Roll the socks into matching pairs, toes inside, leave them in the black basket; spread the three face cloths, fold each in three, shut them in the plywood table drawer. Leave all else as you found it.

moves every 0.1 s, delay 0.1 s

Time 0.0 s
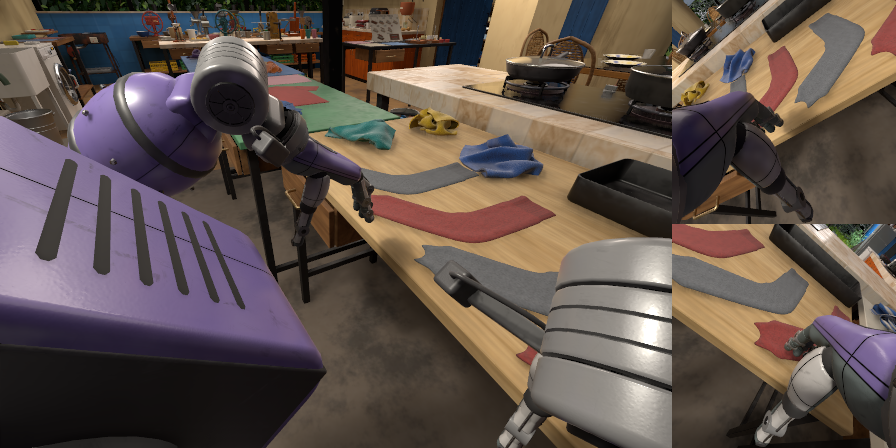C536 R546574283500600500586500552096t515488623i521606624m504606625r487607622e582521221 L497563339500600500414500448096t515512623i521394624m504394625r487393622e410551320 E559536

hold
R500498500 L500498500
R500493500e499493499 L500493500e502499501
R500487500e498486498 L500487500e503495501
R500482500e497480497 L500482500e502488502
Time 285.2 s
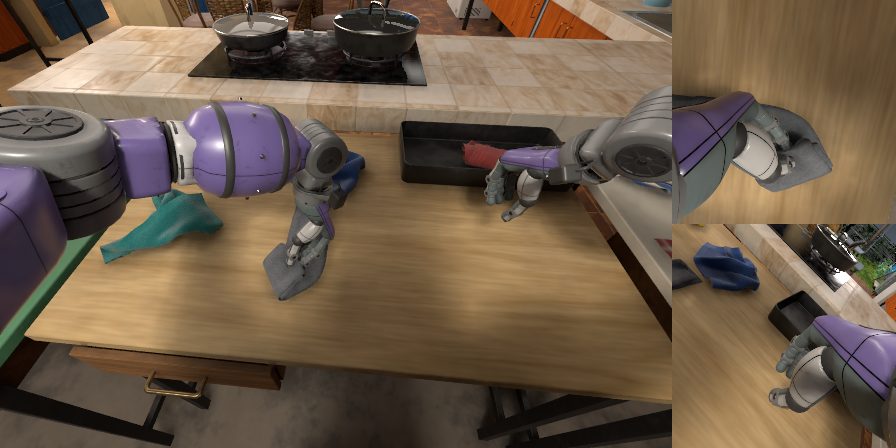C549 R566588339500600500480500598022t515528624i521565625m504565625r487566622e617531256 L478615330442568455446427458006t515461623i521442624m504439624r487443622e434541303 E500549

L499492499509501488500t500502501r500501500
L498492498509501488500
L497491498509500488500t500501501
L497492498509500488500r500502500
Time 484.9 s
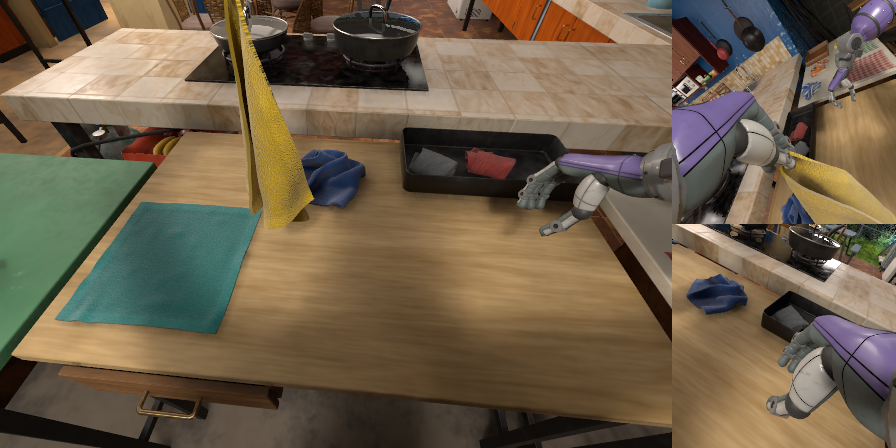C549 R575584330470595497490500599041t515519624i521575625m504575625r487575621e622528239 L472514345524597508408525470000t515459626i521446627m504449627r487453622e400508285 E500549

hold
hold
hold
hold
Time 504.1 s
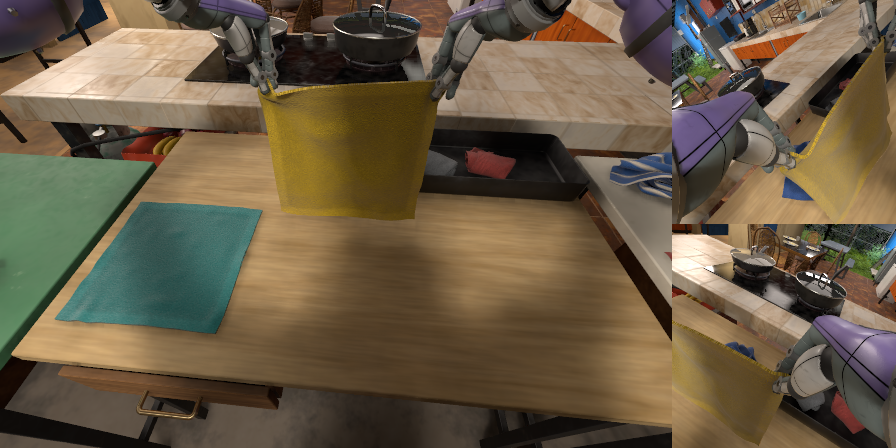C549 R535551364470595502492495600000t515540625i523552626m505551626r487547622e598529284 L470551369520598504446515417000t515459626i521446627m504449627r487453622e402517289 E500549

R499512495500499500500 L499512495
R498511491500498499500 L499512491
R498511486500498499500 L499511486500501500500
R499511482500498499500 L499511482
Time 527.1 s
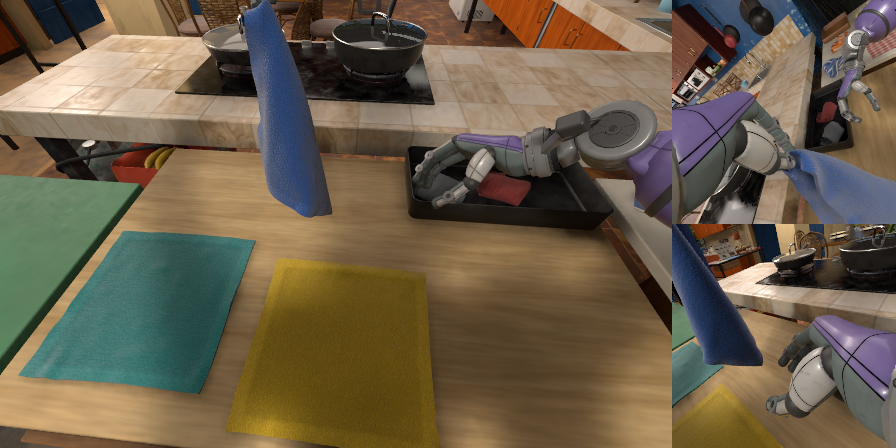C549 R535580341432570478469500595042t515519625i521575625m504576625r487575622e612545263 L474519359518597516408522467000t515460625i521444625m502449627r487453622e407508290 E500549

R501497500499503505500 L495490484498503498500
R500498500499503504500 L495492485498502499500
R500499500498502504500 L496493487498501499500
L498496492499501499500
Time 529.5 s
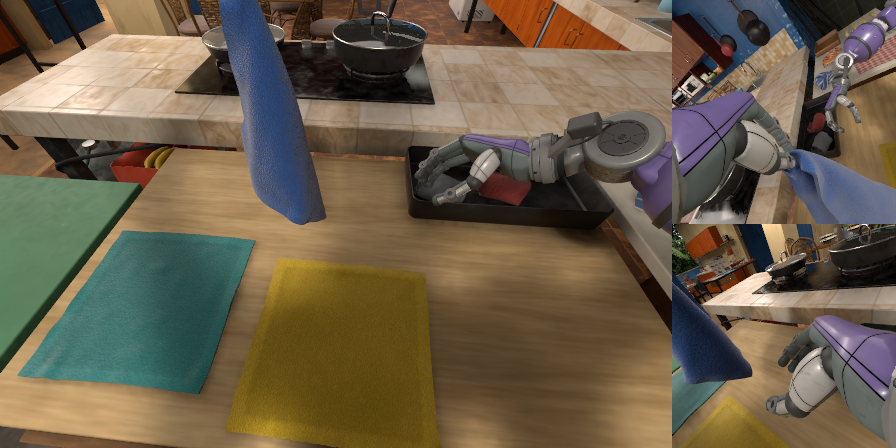C549 R535579341424562480475500597042t515519625i521575625m504576625r487575622e613546261 L472514350521597512408524471000t515460625i521444625m502449627r487453622e402508286 E500549

hold
hold
hold
hold
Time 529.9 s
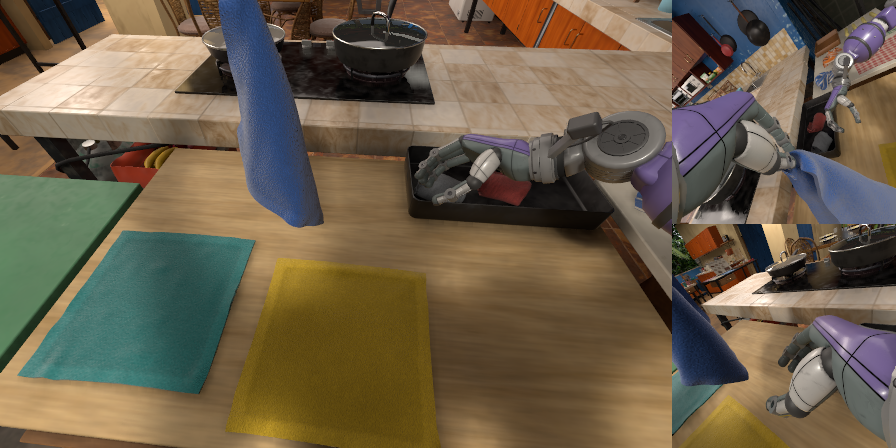C549 R535579341424562480475500597042t515519625i521575625m504576625r487575622e613546261 L472514350522597512408524471000t515460625i521444625m502449627r487453622e402508286 E500549

hold
hold
hold
hold
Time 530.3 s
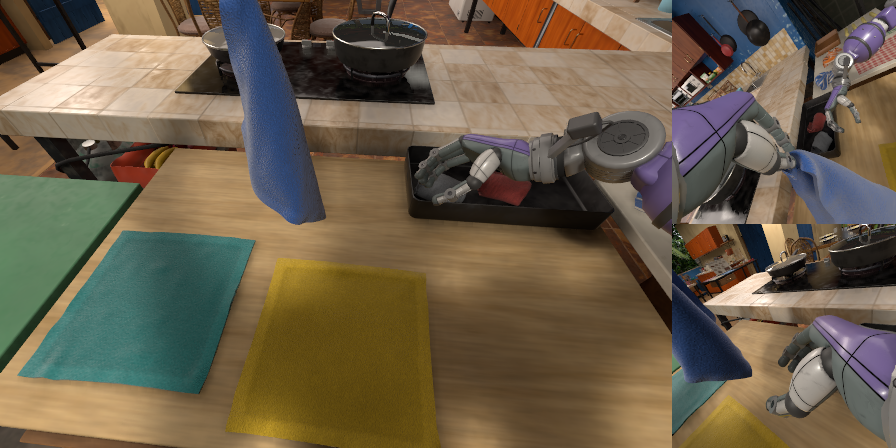C549 R535579341424562480475500597042t515519625i521575625m504576625r487575622e613546261 L472514350522597512408524471000t515460625i521444625m502449627r487453622e402508286 E500549

hold
hold
hold
hold
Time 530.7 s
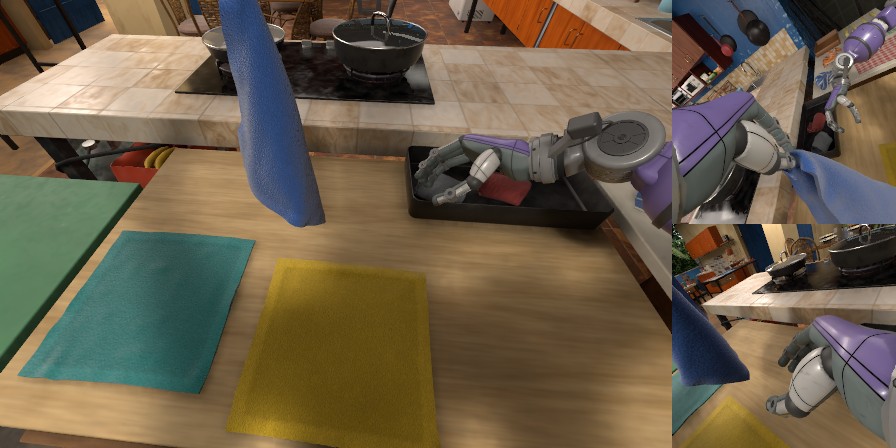C549 R535579341424562480475500597042t515519625i521575625m504576625r487575622e613546261 L472514350522597512408524471000t515460625i521444625m502449627r487453622e402508286 E500549

hold
hold
hold
hold
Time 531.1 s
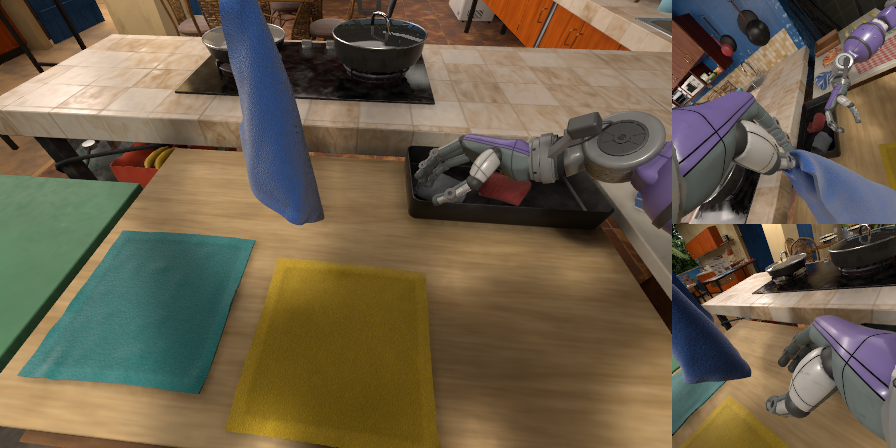C549 R535579341424562480475500597042t515519625i521575625m504576625r487575622e613546261 L472514350522597512408524471000t515460625i521444625m502449627r487453622e402508286 E500549

hold
hold
hold
hold
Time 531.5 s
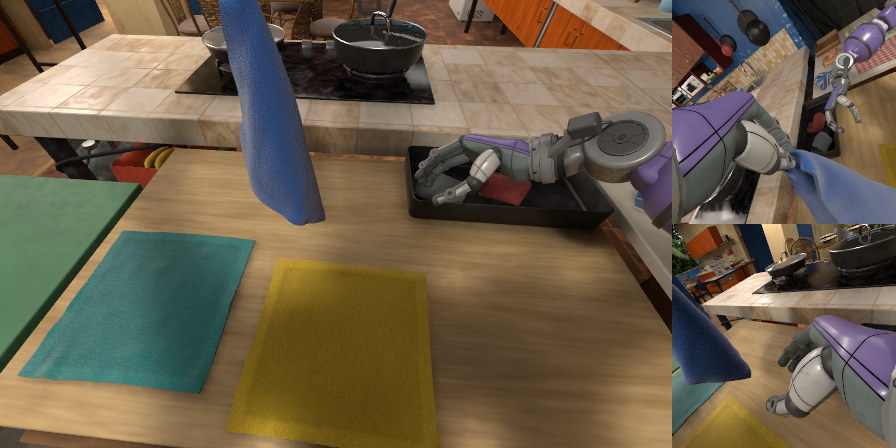C549 R535579341424562480475500597042t515519625i521575625m504576625r487575622e613546261 L472514350522597512408524471000t515460625i521444625m502449627r487453622e402508286 E500549

hold
hold
hold
hold
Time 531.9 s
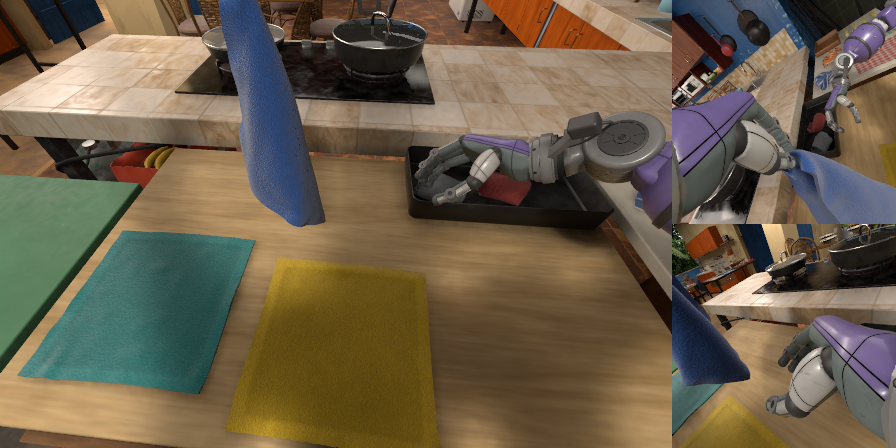C549 R535579341424562480475500597042t515519625i521575625m504576625r487575622e613546261 L472514350522597512408524471000t515460625i521444625m502449627r487453622e402508286 E500549

hold
hold
hold
hold
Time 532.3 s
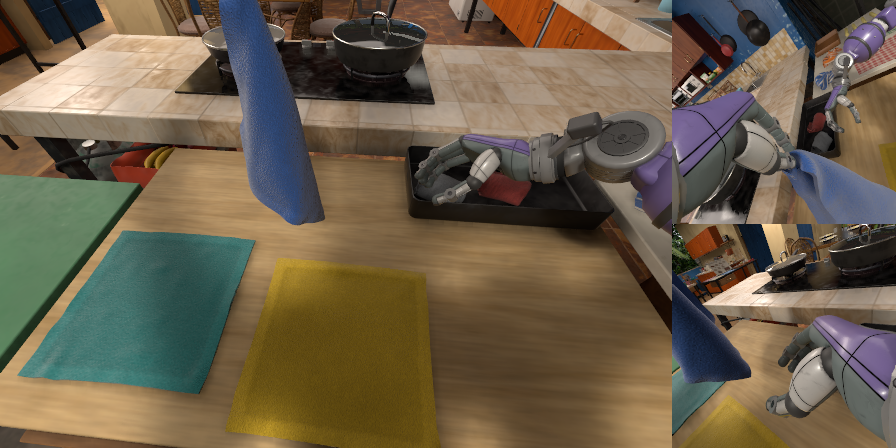C549 R535579341424562480475500597042t515519625i521575625m504576625r487575622e613546261 L472514350522597512408524471000t515460625i521444625m502449627r487453622e402508286 E500549

hold
hold
hold
hold
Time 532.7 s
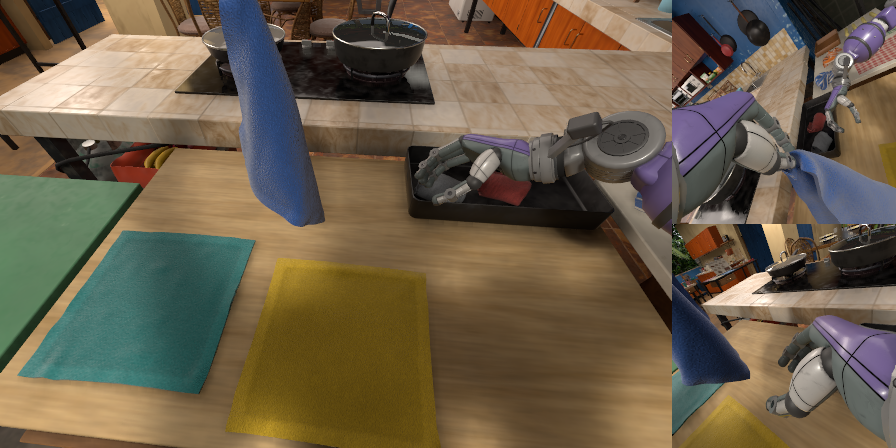C549 R535579341424562480475500597042t515519625i521575625m504576625r487575622e613546261 L472514350522597512408524471000t515460625i521444625m502449627r487453622e402508286 E500549

hold
hold
hold
hold
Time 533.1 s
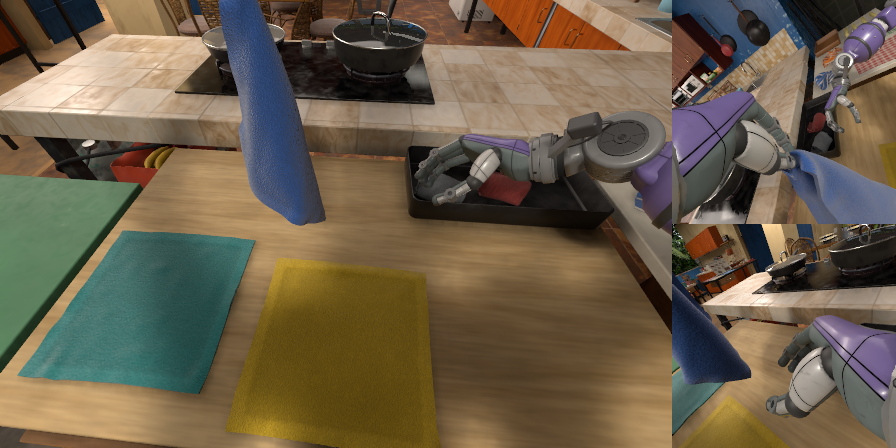C549 R535579341424562480475500597042t515519625i521575625m504576625r487575622e613546261 L472514350522597512408524471000t515460625i521444625m502449627r487453622e402508286 E500549

hold
hold
hold
hold
hold
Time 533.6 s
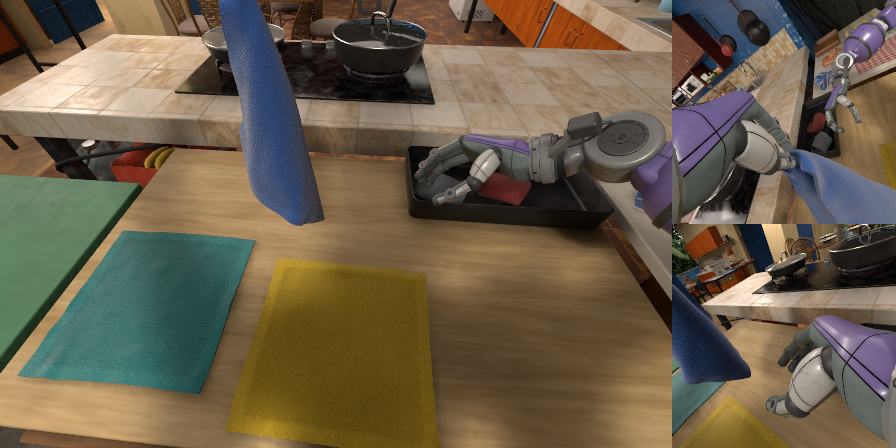C549 R535579341424562480475500597042t515519625i521575625m504576625r487575622e613546261 L472514350522597512408524471000t515460625i521444625m502449627r487453622e402508286 E500549

hold
hold
hold
hold
B499499500
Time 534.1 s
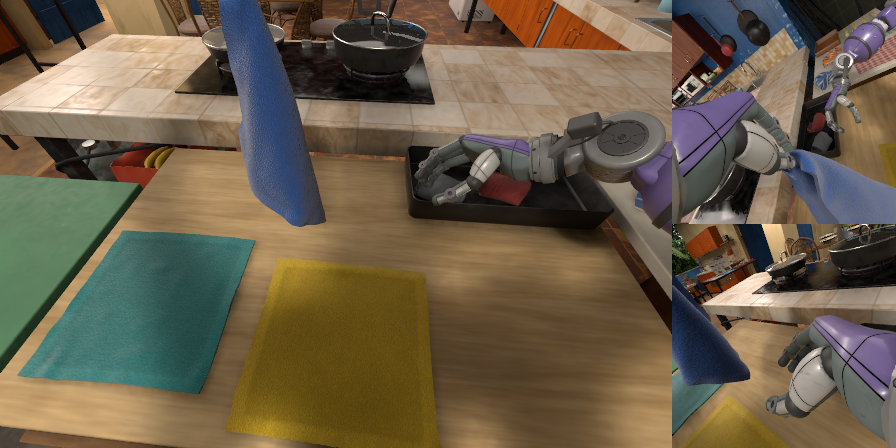C549 R535579341424562480475500597042t515519625i521575625m504576625r487575622e613546261 L472514350522597512408524471000t515460625i521444625m502449627r487453622e402508286 E500549

B498497500
B497493500
B495489500
B494485500
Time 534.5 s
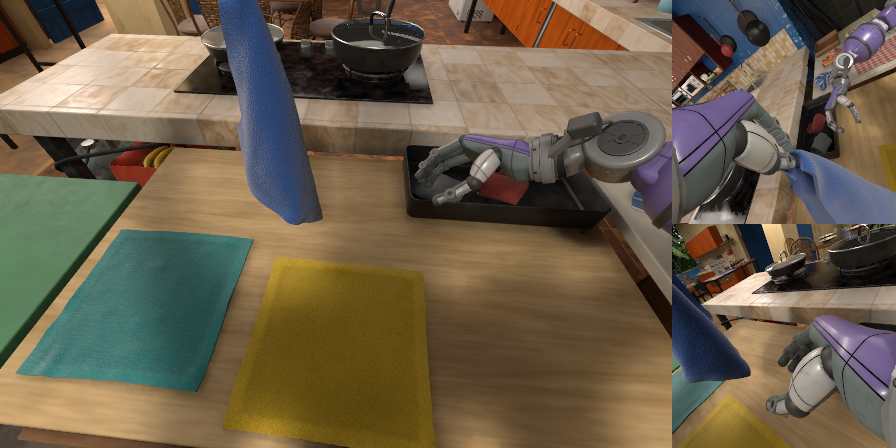C549 R535579341424562480475500597042t515519625i521575625m504576625r487575622e613546261 L472514350522597512408524471000t515460625i521444625m502449627r487453622e402508287 E500549

B492481500
B491478500
B489475499
B488473499
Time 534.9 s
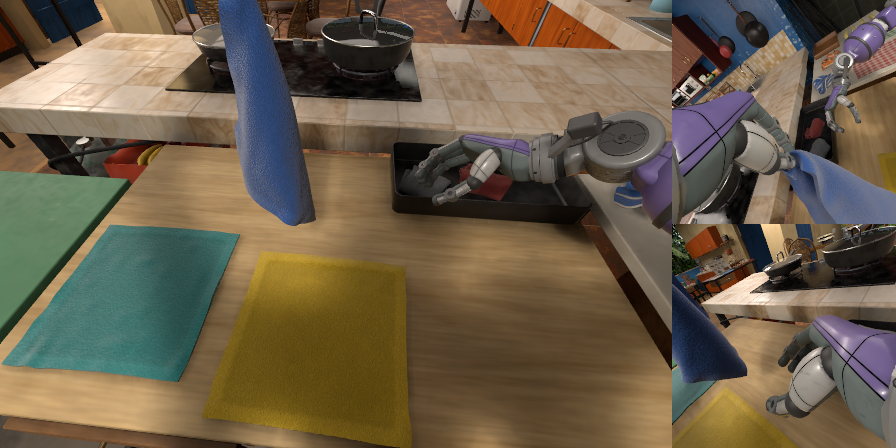C549 R535579341424562480475500597042t515519625i521575625m504576625r487575622e612546262 L472514350522597512408524471000t515460625i521444625m502449627r487453622e401508287 E500549

B487470500
B487468500
B486466500
B484464499
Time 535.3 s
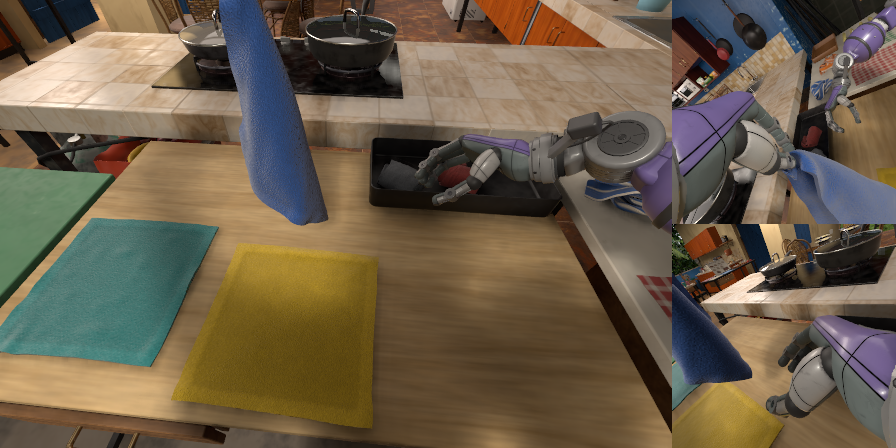C549 R535579341424562480475500597042t515519625i521575625m504576625r487575622e613546261 L472514350522597512408524471000t515460625i521444625m502449627r487453622e403508286 E500549

B484463499
R500500499 B484462500
B484461500
B483462500
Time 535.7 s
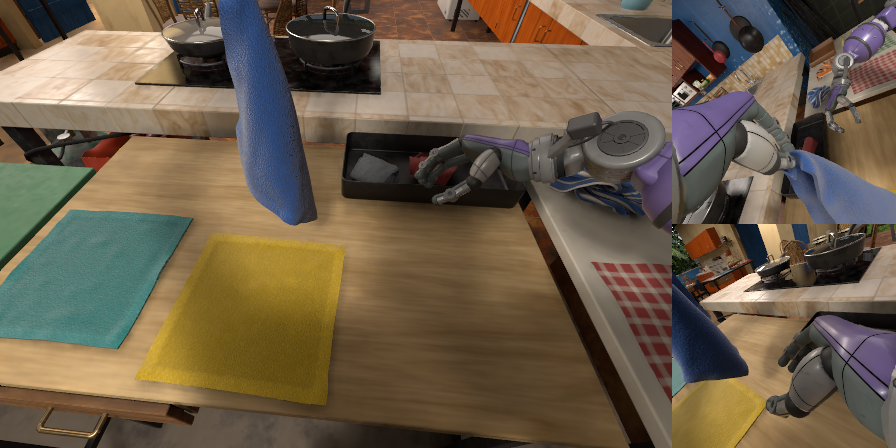C549 R535579341424562480475500597042t515519625i521575625m504576625r487575622e611546262 L472514350522597512408524471000t515460625i521444625m502449627r487453622e400508287 E500549

B484463499
B484463499
B485464500
B485466500
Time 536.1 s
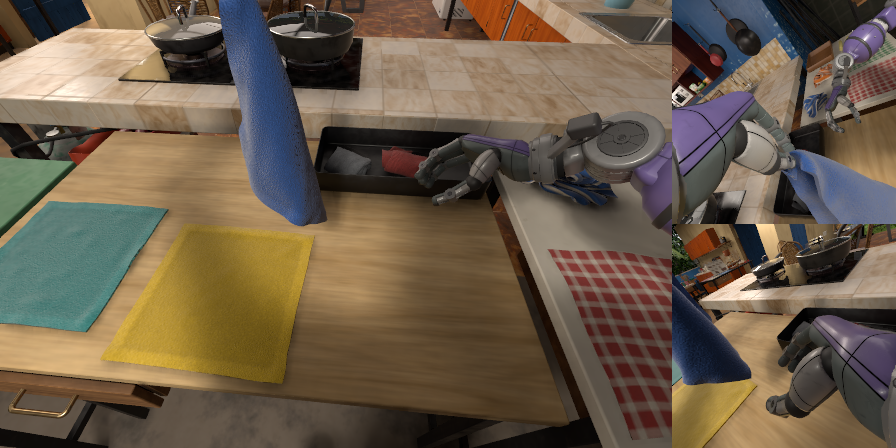C549 R535579341424562480475500597042t515519625i521575625m504576625r487575622e611546262 L472514350521597512408524471000t515460625i521444625m502449627r487453622e400508287 E500549

B486467500
B487470500
B488472500
B489474499
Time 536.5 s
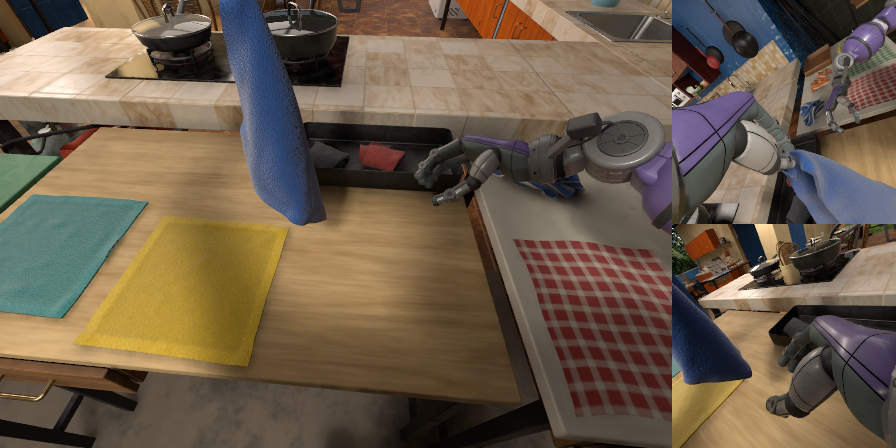C549 R535579341424562480475500597042t515519625i521575625m504576625r487575622e611546262 L472514350521597512408524471000t515460625i521444625m502449627r487453622e401508287 E500549

B490477499
B492481500
B494485500
B495489500
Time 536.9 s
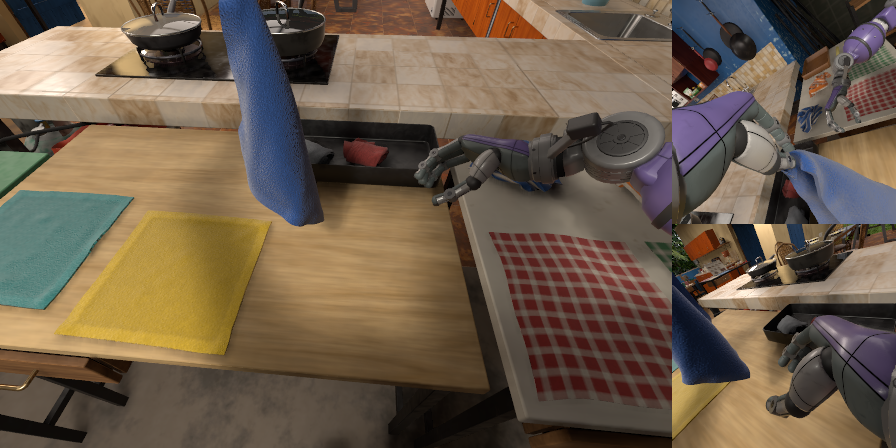C549 R535579341424562480475500597042t515519625i521575625m504576625r487575622e612546262 L472514350521597512408524471000t515460625i521444625m502449627r487453622e401508287 E500549

B496492500
hold
hold
hold
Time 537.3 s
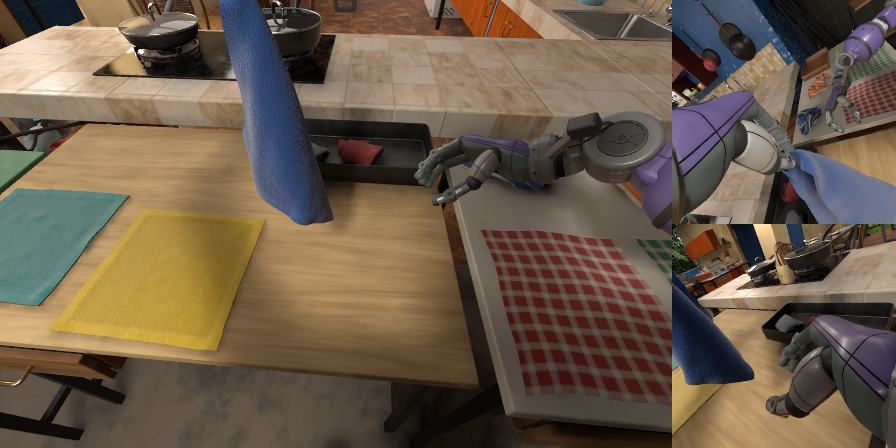C549 R535579341424562480475500597042t515519625i521575625m504576625r487575622e613546262 L472514350521597512408524471000t515460625i521444625m502449627r487453622e402508287 E500549

hold
hold
hold
hold
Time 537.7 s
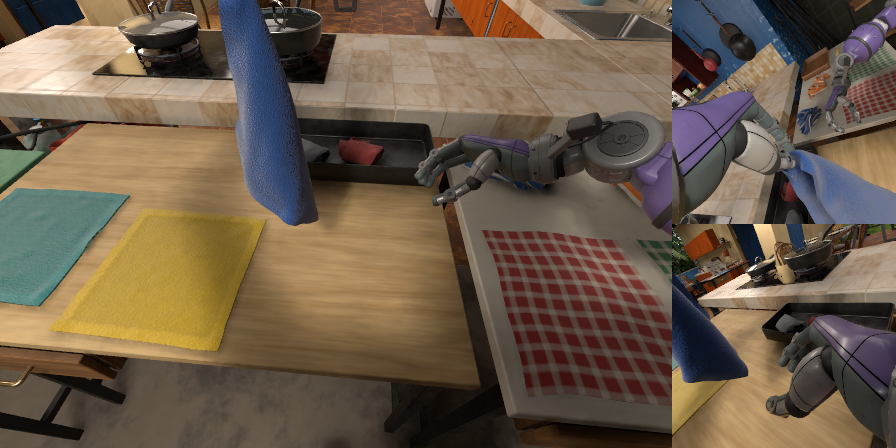C549 R535579341424562480475500597042t515519625i521575625m504576625r487575622e613546261 L472514350521597512408524471000t515460625i521444625m502449627r487453622e402508286 E500549

hold
hold
hold
hold
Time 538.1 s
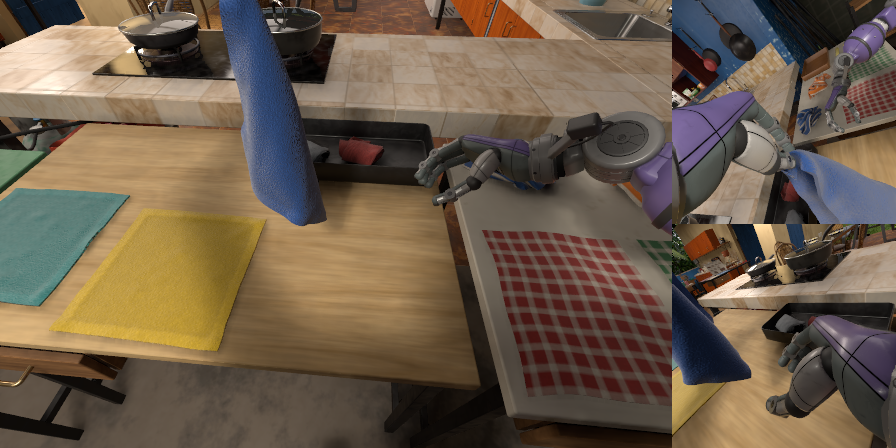C549 R535579341424562480475500597042t515519625i521575625m504576625r487575622e613546261 L472514350522597512408524471000t515460625i521444625m502449627r487453622e402508286 E500549

hold
hold
hold
hold
